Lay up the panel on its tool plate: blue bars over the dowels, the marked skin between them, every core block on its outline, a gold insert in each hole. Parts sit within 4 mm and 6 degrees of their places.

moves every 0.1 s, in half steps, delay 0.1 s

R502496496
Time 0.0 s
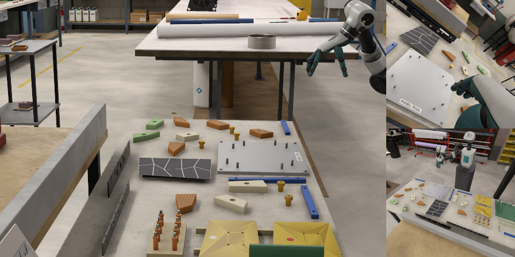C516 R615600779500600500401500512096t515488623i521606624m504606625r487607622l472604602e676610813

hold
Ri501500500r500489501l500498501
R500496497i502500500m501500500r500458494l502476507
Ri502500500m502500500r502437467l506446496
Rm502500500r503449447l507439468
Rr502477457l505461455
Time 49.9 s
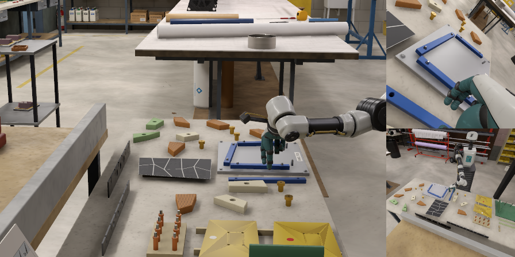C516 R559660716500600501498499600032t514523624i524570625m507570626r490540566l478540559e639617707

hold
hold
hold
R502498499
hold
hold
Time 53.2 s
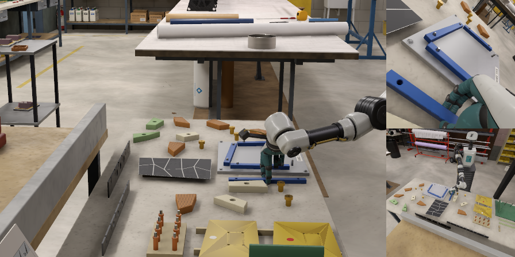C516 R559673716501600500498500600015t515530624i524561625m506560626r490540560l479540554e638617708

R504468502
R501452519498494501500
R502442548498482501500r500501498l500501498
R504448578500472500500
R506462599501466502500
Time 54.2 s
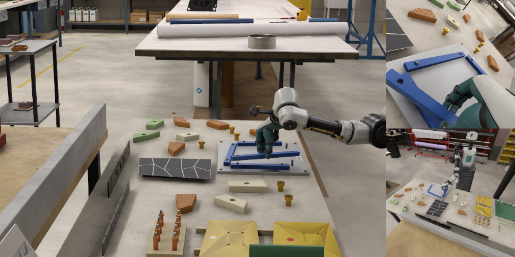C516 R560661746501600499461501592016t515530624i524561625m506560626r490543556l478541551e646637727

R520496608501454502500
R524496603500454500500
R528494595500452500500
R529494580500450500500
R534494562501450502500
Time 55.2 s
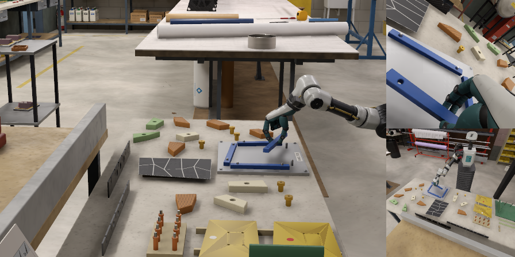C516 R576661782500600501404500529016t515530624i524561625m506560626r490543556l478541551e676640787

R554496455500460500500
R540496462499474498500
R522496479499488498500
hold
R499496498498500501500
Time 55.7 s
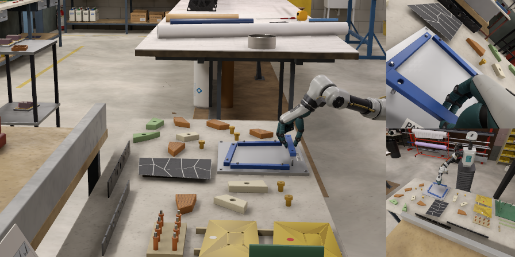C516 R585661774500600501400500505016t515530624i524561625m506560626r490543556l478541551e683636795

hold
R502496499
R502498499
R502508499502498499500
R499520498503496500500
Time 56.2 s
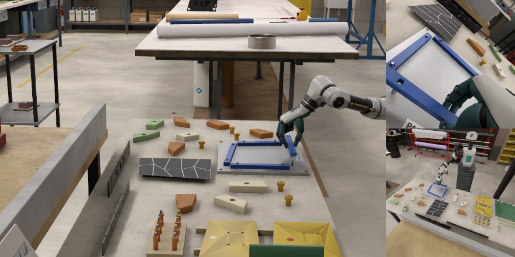C516 R585661774500600500400500505016t515530624i524561625m506560626r490543556l478541551e684636796

R499522498503496500500
R499518498t500512497m500493497
R500514497
R502514499
R502514499
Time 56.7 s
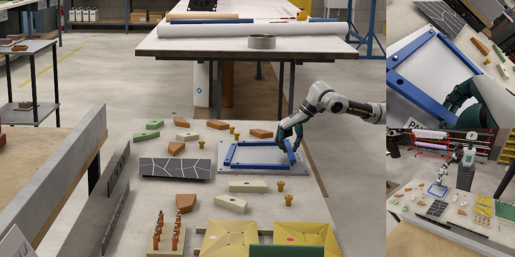C516 R584667774500600501400500502016t515530624i524561625m507560626r490543556l478541551e684640792

R502512499t500509498i500496499m499495498
R502508499t500503499i500499499m500498499
Rt500499500i500501500m500501500
Rt500497500i500503500m500503500
Rt500495500i500505500m500505500
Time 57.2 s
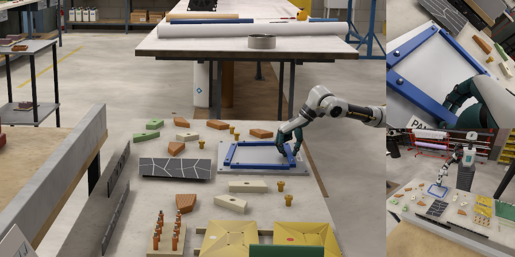C516 R584670774500600501400500502017t515529625i524561625m507561626r490543556l478541551e685641790

Rt500494500i500506500m500508500r500498504l500499504
Rm500506500l500499503
Rm500503500r500498507l501498506
Rt500499500l500500503
Rt500501500r500500504l500500503
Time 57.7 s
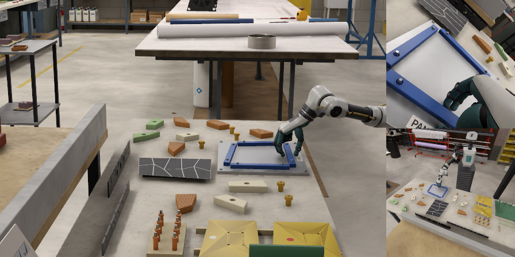C516 R584670774500600501400500503031t515522624i524568625m507569626r490540562l478540556e685641790

Rr500500502l500500502
Rr500500502
Rt500501500r500500502
Rl501500501
R502490499
R502478499t500501500
R502474499t500502500l500499501
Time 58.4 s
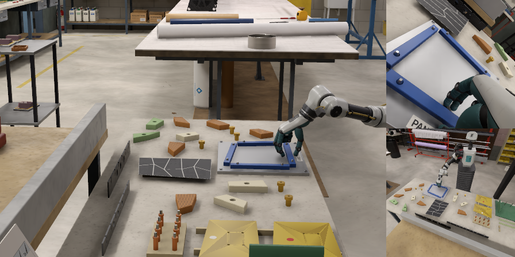C516 R584669774500600501400500502030t515524625i524568625m507569626r490541566l479540559e685640791

hold
hold
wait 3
Rt500499500i500502500m499499499
Rt499491501i498511502m499491494
Rt500478502i497524502m498481478
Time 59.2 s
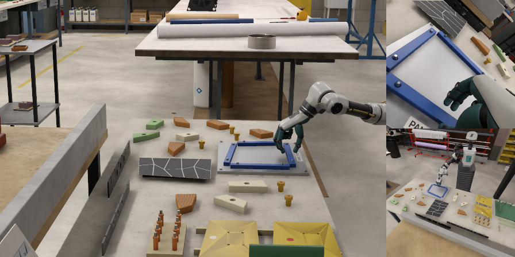C516 R584667774500600501400500502029t515525625i524569625m506568625r490540566l479539560e684639792

Rt500469500i494528500m500477461
Rt500472497i493525496m501486459
Rt500483496m501495473
Rt500492498
Rm500500496
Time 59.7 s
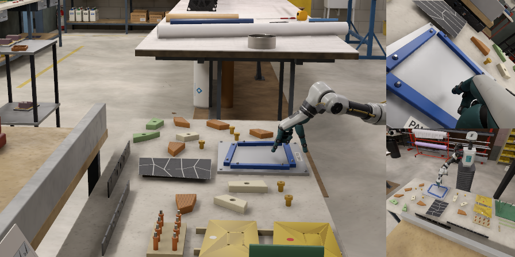C516 R584667774500600501400500502069t515489623i516602625m506544576r490540566l479539560e684639792

hold
hold
R502478499
R499452498500504497500
R487434499500518490500
R474434501499536481500t500505501i499498500
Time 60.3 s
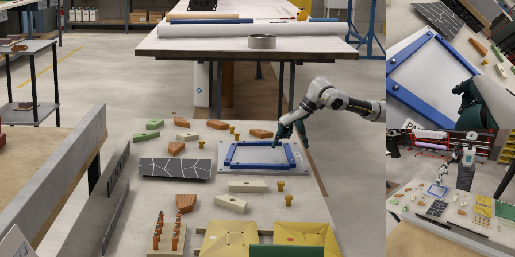C516 R584660774502600501400502507070t515488623i515602625m506544574r490540566l479539560e680638792

R466448500496550473500t500517501i499488500
R464466498492554471500t500516501
R467482499489556471500t500513500
R470490502488556472500t500513500i501491499
R468496503486556473500t500514500i501487500
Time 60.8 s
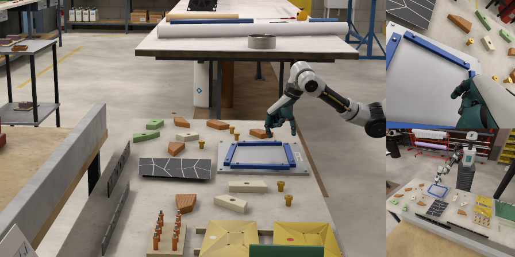C516 R576653774522597489414524544046t515506624i515590625m506544574r490540566l479539560e659639773

R468498503483556475500t500513500i500487500
R469498505481554477500t500510500i500488500
R472498505479554481500t500508500i500488500
R472498505476556483500t500508500i500489500
R473498504475556486500t500499500i500499500
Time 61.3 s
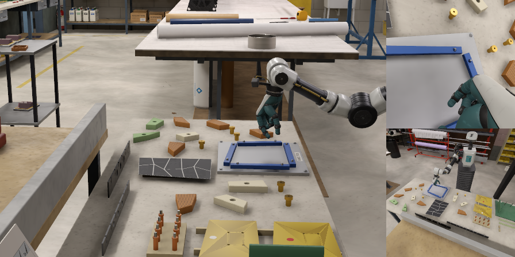C516 R568653775528586457454551572017t515524624i515568625m506544574r490540566l479539560e641626763

R473496507475556488500t500505499i500495499m500500499r500500499l500501499
R475498506474554491500t500504500i500497500m500500501r499500500
R476498504471554493500t500504500m500500501
R478500503471554496500t500499500i500501500m500500501
R478500503470554499500t500505499i500495499m500500499r500500499
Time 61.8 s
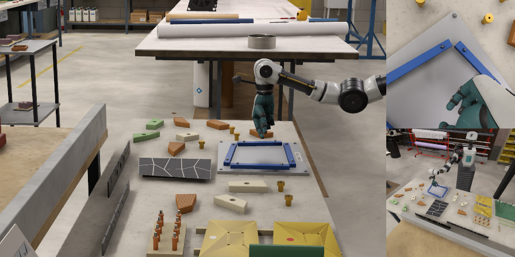C516 R560653775510572431490570571011t515528624i515564625m506543575r490540566l478540559e635616764

R478500503471556501500t500501500i500499500m500500499r501500500l501499501
R481498501473552504500t500505499i500496499m500500499r500500499l501500500
R486498500479542505500t500499501i500502501r500500501
R492498499486526505500m500500501
R499496498494512502500i499502501
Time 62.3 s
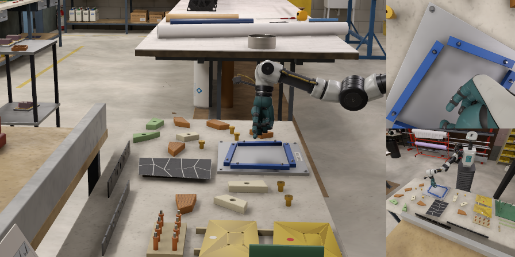C516 R553653775476554419515584551009t515530624i516564626m506543574r490540566l479539559e638615771

hold
hold
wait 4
R505496497
hold
hold
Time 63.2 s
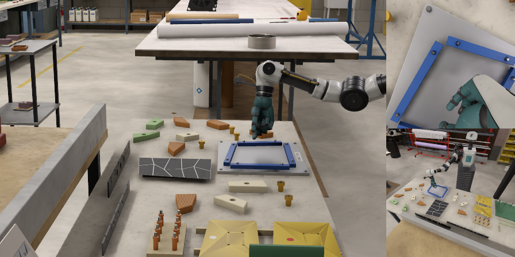C516 R553653775475553419516585551010t515529625i515564626m506543574r490540566l479540559e638616772

hold
B501499501
B505493505
B512483513
B520471521
B527461529
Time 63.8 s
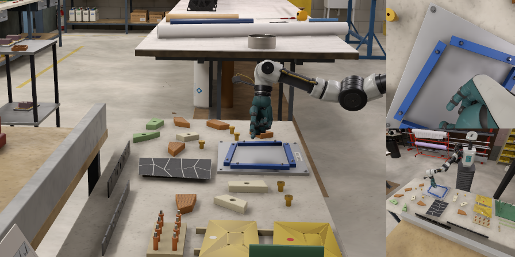C516 R549652774476553419514585551010t515529625i515564626m506543574r490540566l479540559e630616774

B534453535
B538448539
B540445541
B539445541
B538448540
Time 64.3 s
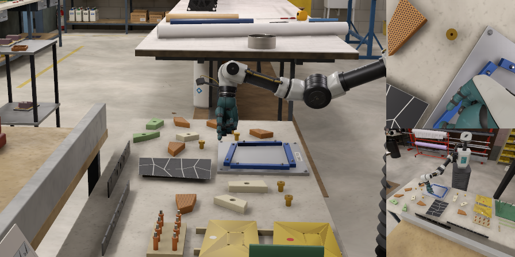C516 R519653772486553416509585552010t515529625i515564626m506543574r490540566l479540559e604616780

B534454535
B529459531
B522469524
B514479516
B507490507
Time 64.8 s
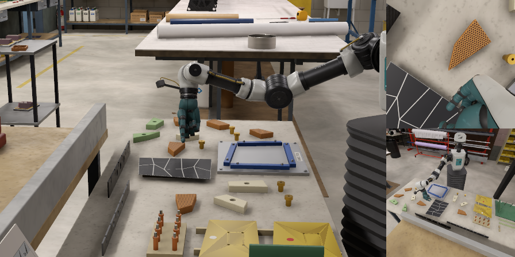C516 R488653765497553415503585553010t515529625i515564626m506543574r490540566l479540559e571617784

hold
hold
hold
hold
hold
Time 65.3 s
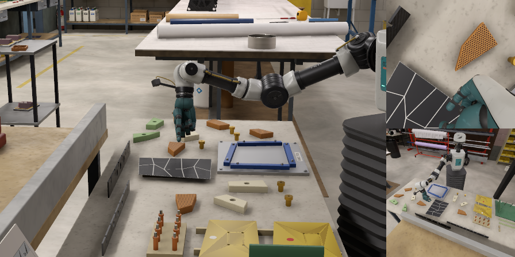C516 R488652764497553415502585553010t515529625i515564626m506543574r490540566l479540559e570616784

hold
hold
hold
R505518497
R505542497
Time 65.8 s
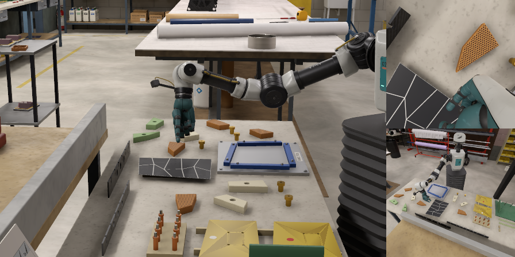C516 R487653764497553415502585553010t515529625i515564626m506543574r490540566l479540559e570616784

R504560495
R503554498
R503546498
R505534497501502502500
R504524488
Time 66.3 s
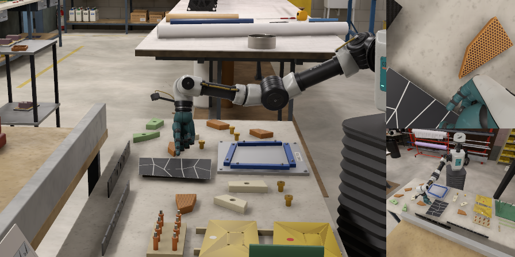C516 R487667764497553415502585553010t515529625i515564626m506543574r490540566l479540559e571618781

R503516480
R503506473
R503500473
R503496480
hold
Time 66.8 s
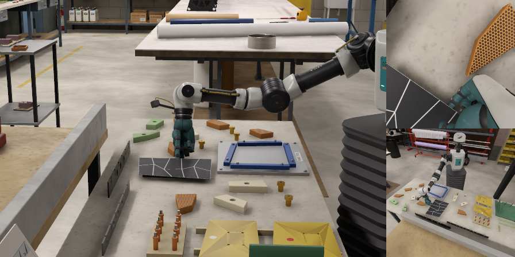C516 R487670759497553415502585553010t515529625i515564626m506543574r490540566l479540559e571619778

R503494498
Rt500507500i501494500
hold
R504496499t500506500i500498500
Rt500506499
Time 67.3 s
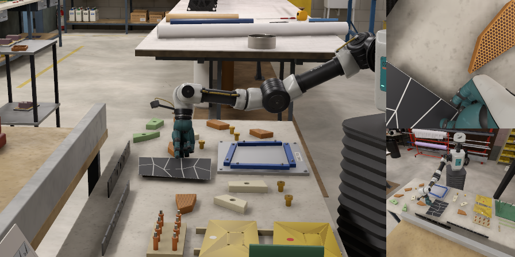C516 R487670758497553415502585553001t515535625i516560626m506543575r490540566l479540559e571619777

Rt500505500
Rt500505500
Rt500504500
Rt500502499i501494499m500500499
Rt501507496i502488496m500500497r500500498l500500499
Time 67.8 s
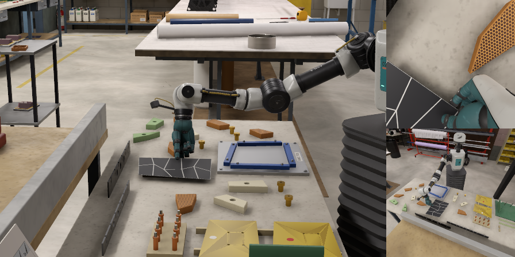C516 R487670758497553415502585553000t515542625i515561626m506544575r490540566l479540559e571619777

Rt501513494i503483494r500500497l500500497
Rt502517492i503483493m500500497
Rm500500497r500500497
Rm500500497r500500497l501501498
Rm500500497l501501498
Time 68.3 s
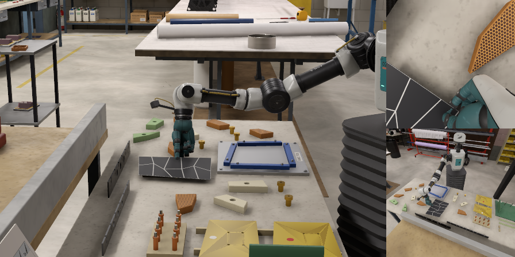C516 R487670758497553415502585553000t516543623i516555624m506544570r490540562l479540556e571619777

R504486499496500501500m500500497r500500497l500501498
R504472499488500501500
R504454499484500501500m500500497r500501497l500500498
R505440497478500501500
R504424492472500502500m500500497r500501498l500501498
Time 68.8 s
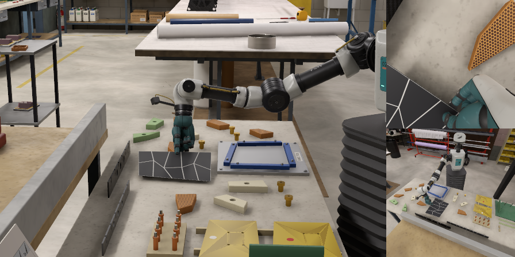C516 R487663758496544410502590544000t516544623i516555624m506544566r490541558l479541553e571619782

R504404488465500502500
R505392487464500501500
R505390489467500501500m500501498r500501499l500500499
R503412508477510502500
R500450539487524502500
